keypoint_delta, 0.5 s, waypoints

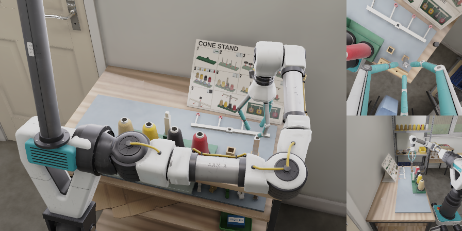R 244 940 950, 0 100 0, 96 0 -27, 40, tips 0 -26 199, 23 14 199, -23 13 200. Base. Camera 1103, -3 68 74, 100 4 0

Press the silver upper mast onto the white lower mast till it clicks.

R501555499495500502503500498t500501500i500500500m500500500 B500500500
